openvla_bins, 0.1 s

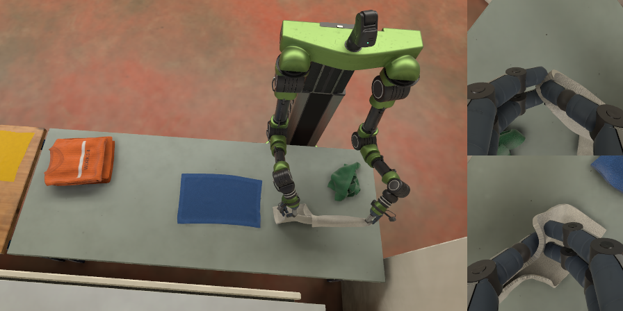R 265 291 1624, -4 67 74, -70 -55 46, 0, tips 0 -10 146, 12 7 148, -12 5 148. L 680 326 1614, -5 68 74, -84 38 -40, 0, tips 0 4 140, 12 -6 144, -12 -6 144. Base. Camera 2599, 2 -40 -91

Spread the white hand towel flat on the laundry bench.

127 137 132 130 129 128 0 128 128 128 128 128 128 128 128 128 127 138 132 130 128 127 0 128 128 128 128 128 128 128 128 128 128 128 128
